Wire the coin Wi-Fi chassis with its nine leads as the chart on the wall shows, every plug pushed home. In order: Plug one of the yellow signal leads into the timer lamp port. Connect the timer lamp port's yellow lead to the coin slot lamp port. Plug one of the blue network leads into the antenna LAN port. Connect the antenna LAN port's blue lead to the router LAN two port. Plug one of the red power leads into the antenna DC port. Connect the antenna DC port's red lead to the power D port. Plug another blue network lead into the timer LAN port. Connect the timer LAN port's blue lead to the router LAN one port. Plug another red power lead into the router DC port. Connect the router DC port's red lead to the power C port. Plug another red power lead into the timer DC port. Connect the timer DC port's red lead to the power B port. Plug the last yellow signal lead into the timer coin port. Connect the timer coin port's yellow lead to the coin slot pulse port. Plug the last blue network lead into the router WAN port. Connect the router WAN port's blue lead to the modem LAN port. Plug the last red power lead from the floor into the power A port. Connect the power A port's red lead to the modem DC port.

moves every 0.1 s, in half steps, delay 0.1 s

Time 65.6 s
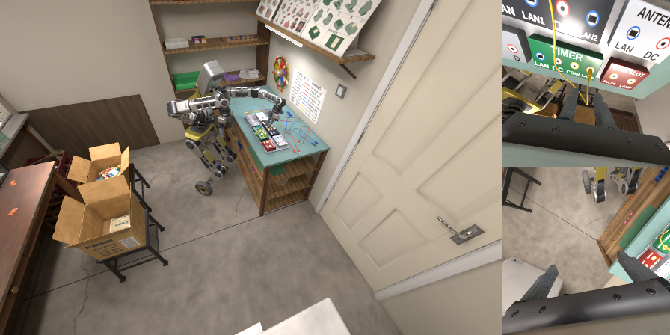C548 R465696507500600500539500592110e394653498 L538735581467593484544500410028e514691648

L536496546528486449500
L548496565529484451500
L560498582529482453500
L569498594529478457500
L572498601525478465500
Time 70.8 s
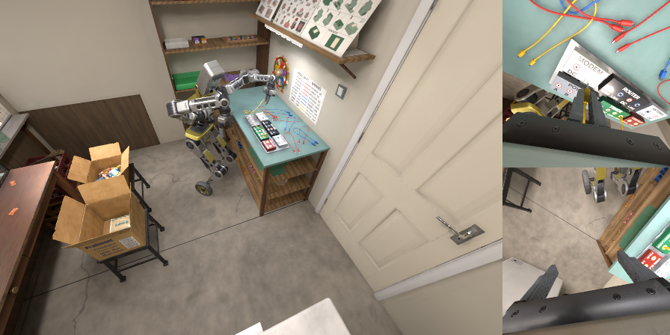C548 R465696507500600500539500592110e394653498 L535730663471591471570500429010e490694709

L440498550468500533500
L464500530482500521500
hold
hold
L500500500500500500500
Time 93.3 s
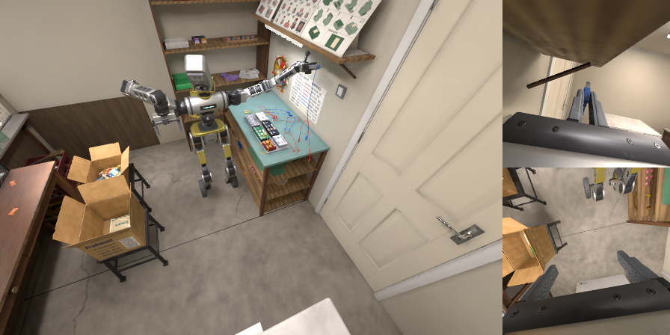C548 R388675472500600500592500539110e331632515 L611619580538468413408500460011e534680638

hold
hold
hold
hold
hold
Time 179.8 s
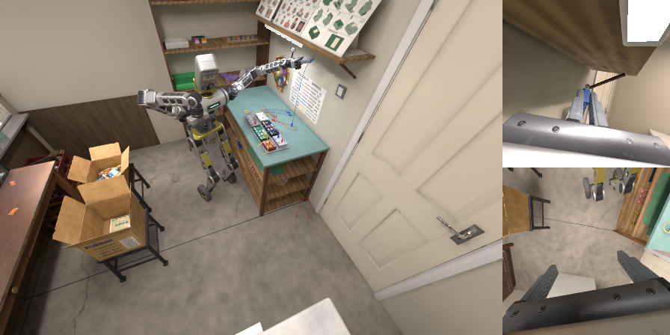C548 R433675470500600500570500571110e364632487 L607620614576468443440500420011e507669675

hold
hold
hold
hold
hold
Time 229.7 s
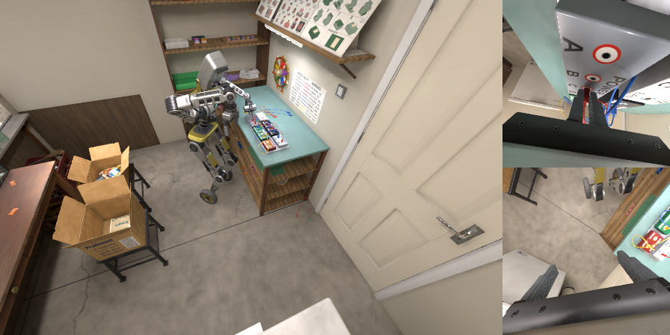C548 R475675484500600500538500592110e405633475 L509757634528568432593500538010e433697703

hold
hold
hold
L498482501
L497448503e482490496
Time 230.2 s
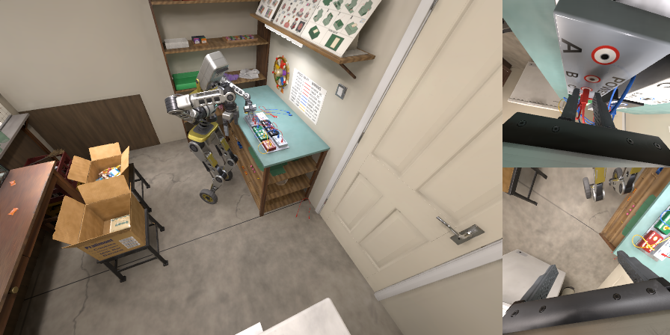C548 R475675484500600500538500592110e405633475 L509757634528568432593499538025e433697703

L500420504506504504500e490480502
L502408510518512508500e520472508
L507422512532522512497e557470515
L511450513546528515500e598470517
L516472513554532512500
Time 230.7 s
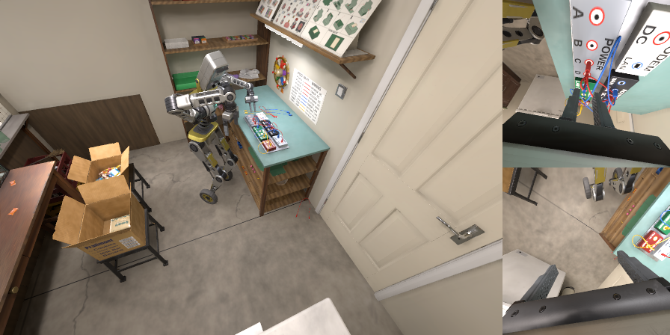C548 R475675484500600500538500592110e405632475 L510736637516581443596500527022e436691704

L518486515555534510500
L521492518553536506500
L529492521550540503500
L535494525546544498500
L542496527542546493500
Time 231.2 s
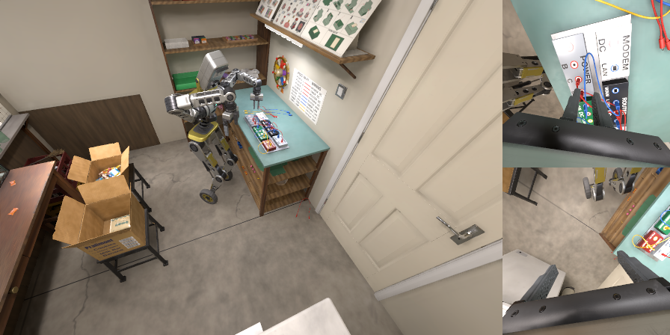C548 R475676484500600500538500592110e405632474 L516733642499599488600500491022e468684704

L549496529539550490500
L554496531536552489500
L559498533533554486500
L562498535528556483500
L564498536523558481500
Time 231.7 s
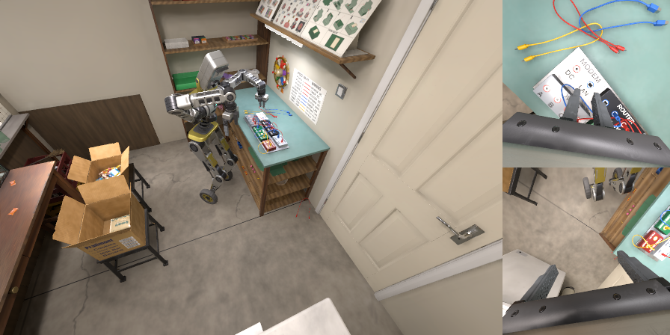C548 R476675484500600500538500592110e405632474 L531732650513597520583501445022e483682698

L567498537520558480500
L569500536518558479500e471508513
L568502534515560477500e461508516
L566504533512560474500e452504520
L563508532509558471500e446498520
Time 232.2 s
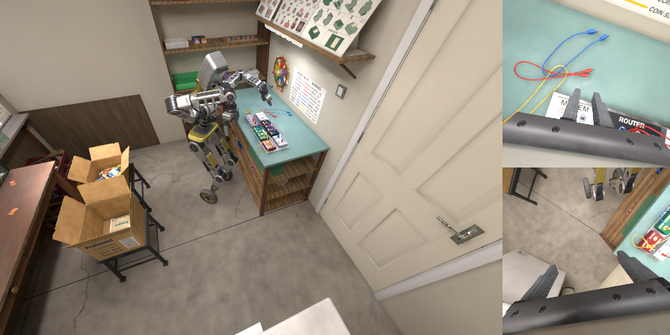C548 R476675484500600500538500592110e405633475 L552732661547586519536501407022e475684702

L558514530504558471500e445498518
L555520527502558470500e450498514
L548530521498556467500e457498512
L537544514495556463500e469498507
L525560510493550464500
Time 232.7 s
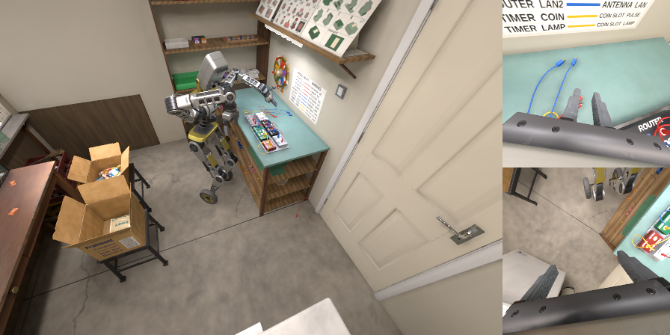C548 R475675484500600500538500592110e405632475 L565738667571570491487501401022e465683704

L516576509491540469500
L508580505490528478500
L501570504493514488500
L499552503
L500526500e512514498
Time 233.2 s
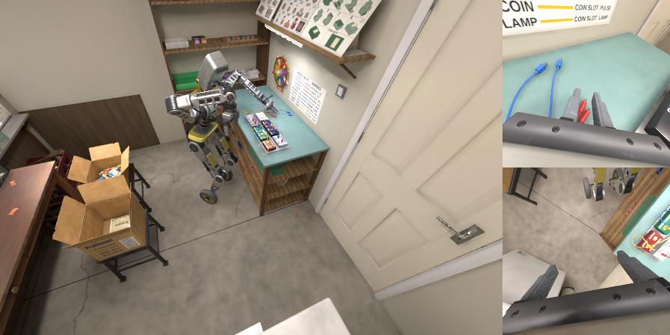C548 R476675484500600500538500592110e405632475 L568757668578553467460501408022e469685703

L500510500e506500498
hold
hold
hold
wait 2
Le504492500
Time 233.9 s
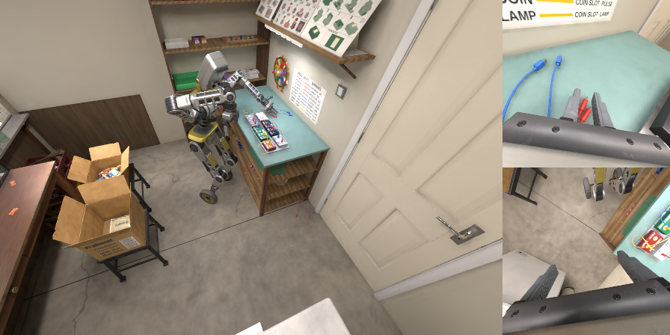C548 R475675484500600500538500592110e405632475 L568760668578553467461500408022e470687703

hold
Re501500502 Le510486498
hold
Re503500501 Le509488497
hold
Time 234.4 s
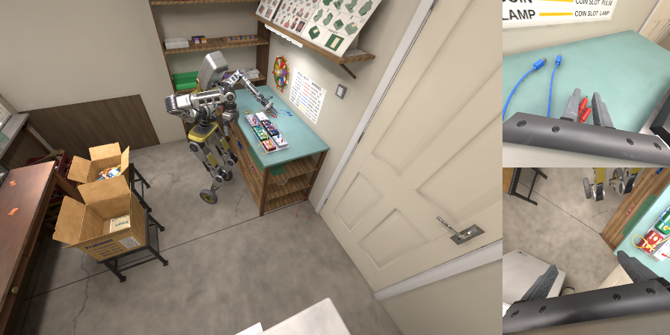C548 R476676484500600500538500592110e405632475 L568760668578553467461500408022e472685703

Re500500500 Le507490497
hold
Re500500500 Le507490497
hold
Re500500500 Le507490497
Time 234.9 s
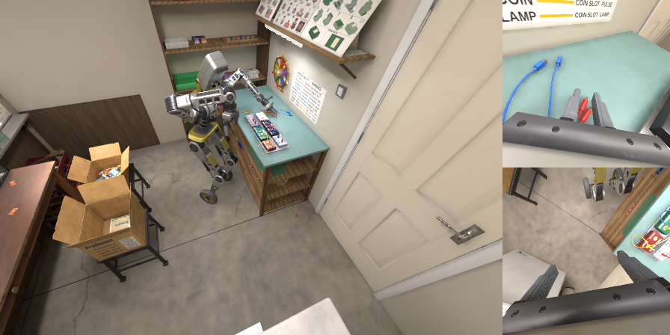C548 R475675484500600500538500592110e405632475 L568760668578553467461500408022e474682702

hold
Le507492495
hold
Re500500500 Le509490497
hold
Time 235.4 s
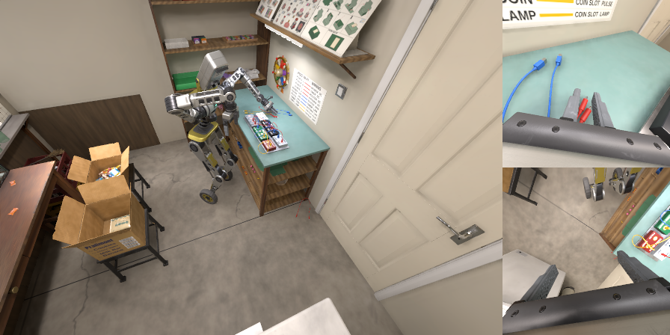C548 R475675484500600500538500592110e405632475 L568760668578553467461500408022e476680701

Le507490495
hold
Le509488495
hold
Le511488494
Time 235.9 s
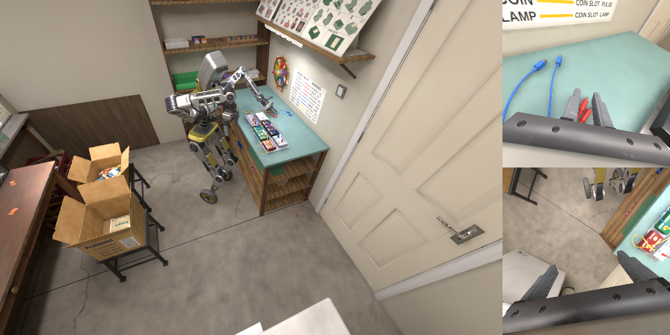C548 R475676484500600500538500592110e405632475 L568760668578553467461500408022e478677700

hold
Le511488494
Le517482489
hold
L500500500e515484490
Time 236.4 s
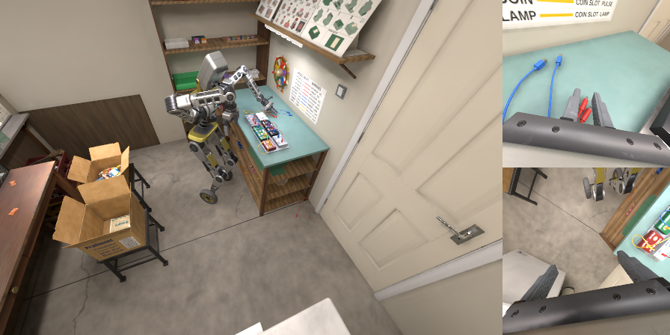C548 R475676484500600500538500592110e405632475 L568760668578553467461501408022e482674698

L502500499501504502497e522480485
L509504495505516507500e526486484
L515506490507526512500e533490479
L517508489508532516500e546486468
L514512486508530516500e551492464
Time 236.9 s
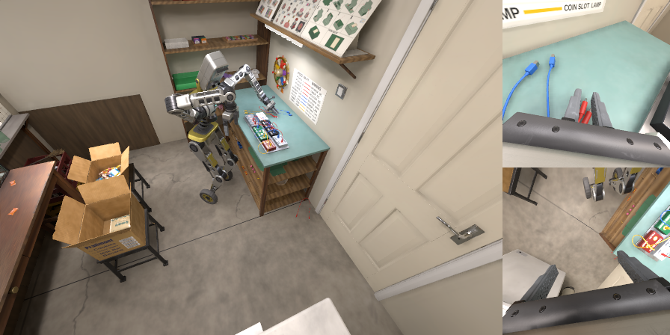C548 R475675484500600500538500592110e405632475 L571760667569559459448501414019e488671694

L507518489504518511500e529506481
L501524497e508522499
L499524503e500522504
L499522503e500522504
L500518500e501516502
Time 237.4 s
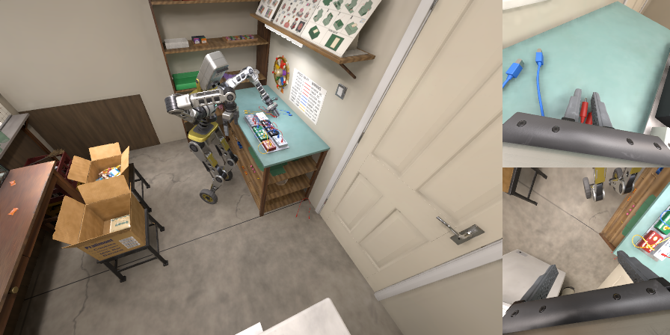C548 R475675484500600500538500592110e405632475 L572766665560565453439499421019e495673690

L497512503e503512501
L490506508e492506507
L485502512e485498510
L481502513e486498509
L481502513e486498509
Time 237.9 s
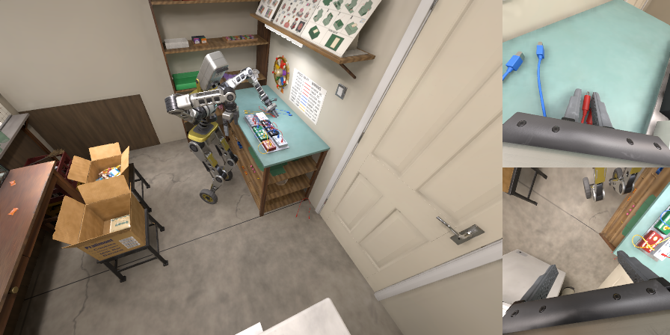C548 R475675484500600500538500592110e405632475 L569768667560564453439500421019e493675692

Le491498505
L494502502500500500480
hold
hold
hold
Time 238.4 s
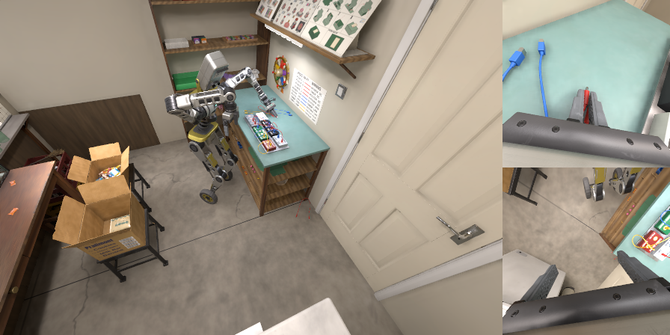C548 R475676484500600500538500592110e405632475 L568768668560564453439500421010e491675693

hold
hold
L500468500502498499500e505462490
L501430502499496496500e499430485
L504398511494488489500e484416487
L502386523490482485500
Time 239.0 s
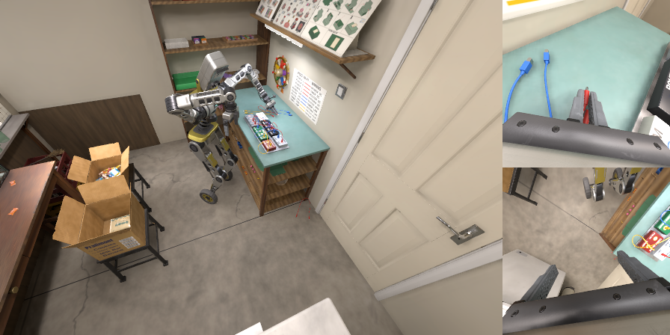C548 R476676484500600500538500592110e405632475 L568758669563563454441500419010e491668691

L502380535489478481500
L501380544487474477500
L502382551489474476500e441444501
L501382555489476476500
L501384559491476476500
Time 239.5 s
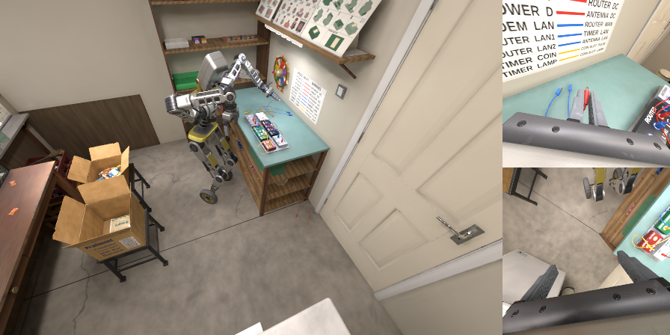C548 R475675484500600500538500592110e405632475 L568722682585542467463501407010e475645689

L500384562492476478500
L500384562494476477500
L500384562495474476500
L500384558497474475500
L501382553497474474500
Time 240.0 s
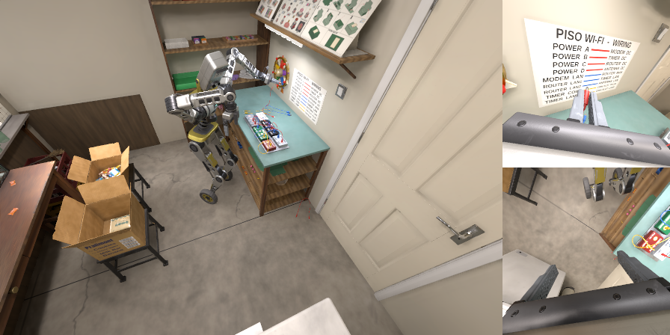C548 R475675484500600500538500592110e405632475 L568693698596522485484501401010e464636687

L500378547498474473500e439494503
L500374540498474473500e430514518
L499372532500472472500e442514515
L498372524503472473500e464496496
L499372515505472473500e485476478
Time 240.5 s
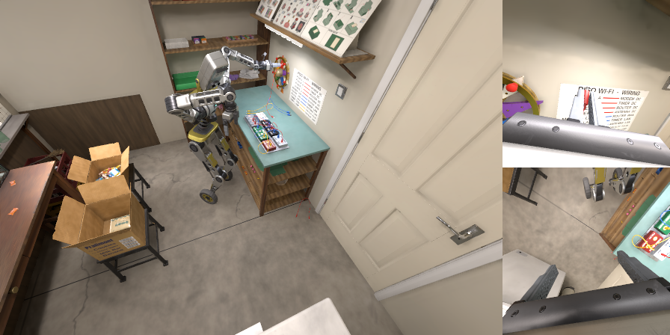C548 R475675484500600500538500592110e405632475 L568659709599496510510500401010e448635688

L499370509505472473500e499468468
L498376505505474475500e505466468
L497388503507476478500e509472471
L499410503508478480500e510484481
L501432502505484485500e510494492
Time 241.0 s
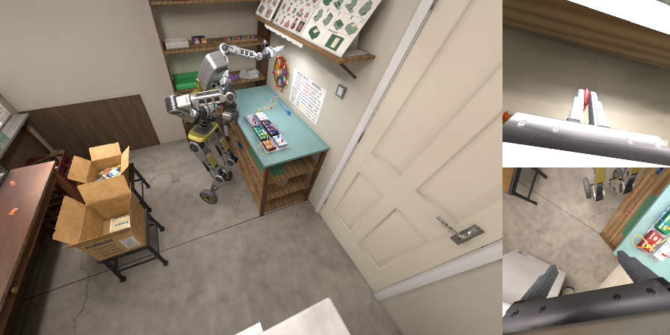C548 R475676484500600500538500592110e405632475 L567625711591473533534501406010e447628681

L501462502504492492500e505502502
L498486501e498506507
Le498506507
L500500500499500498500
hold
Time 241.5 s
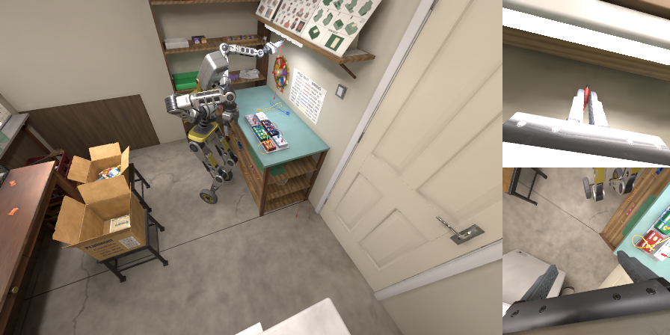C548 R475675484500600500538500592110e405632475 L567618711587468537539501408010e448628681

L500500500
hold
hold
hold
hold
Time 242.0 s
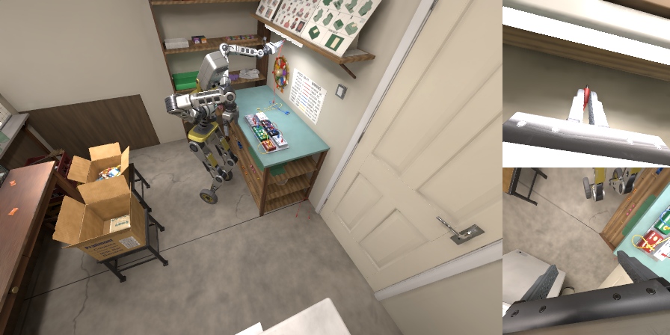C548 R475675484500600500538500592110e405632475 L567618711587467537539500408010e448628681

hold
hold
hold
hold
hold
